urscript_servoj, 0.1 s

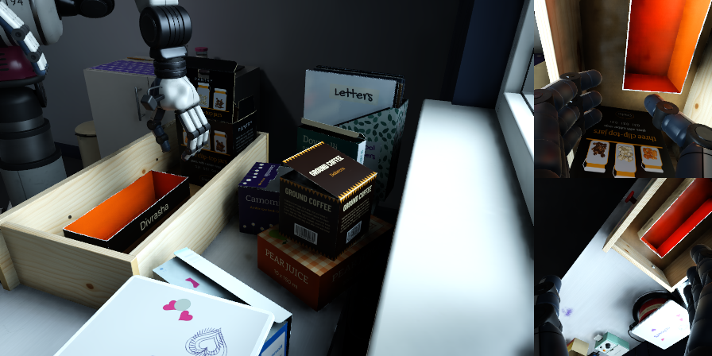R joints 140 -12 44 68 -24 -73 -42, 538 70 372, 0 0 -100, 0 100 0, 126, tips 0 -75 145, 23 74 147, 0 74 147, -23 74 147. L joints 141 7 -14 111 11 -25 21, 483 351 176, 1 0 -100, -70 -71 -1, 44, tips 0 31 145, 23 -30 146, 0 -30 146, -23 -30 146. Torso joints 213. Camera 1257 226 495, -82 34 -46, 38 92 0
servoj([2.4420, -0.2044, 0.7669, 1.1853, -0.4165, -1.2664, -0.7389]) # right
rq_move(0) # right
set_thumb([0.000, -0.075, 0.145]) # right
set_index([0.023, 0.074, 0.147]) # right
set_middle([0.000, 0.074, 0.147]) # right
set_ring([-0.023, 0.074, 0.147]) # right
servoj([2.4678, 0.1215, -0.2376, 1.9330, 0.1899, -0.4437, 0.3687]) # left
rq_move(167) # left
set_thumb([0.000, 0.031, 0.145]) # left
set_index([0.023, -0.030, 0.146]) # left
set_middle([0.000, -0.030, 0.146]) # left
set_ring([-0.023, -0.030, 0.146]) # left
set_torso([0.213])

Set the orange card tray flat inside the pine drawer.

servoj([2.4419, -0.2049, 0.7669, 1.1844, -0.4167, -1.2660, -0.7390]) # right
servoj([2.5321, 0.0998, -0.2544, 1.9356, 0.1846, -0.5151, 0.3759]) # left
rq_move(164) # left
set_thumb([0.000, 0.033, 0.145]) # left
set_index([0.023, -0.030, 0.147]) # left
set_middle([0.000, -0.030, 0.147]) # left
set_ring([-0.023, -0.031, 0.147]) # left
